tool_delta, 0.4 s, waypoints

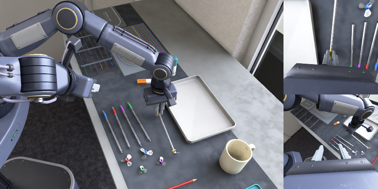R -147 491 466, 20 75 63, 94 5 -35, 50. L 75 745 568, 1 100 -5, -97 -1 -26, 7. Camera 777, 1 75 66, 100 -1 0

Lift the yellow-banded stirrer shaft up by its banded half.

R500500500 L501500488500500500493
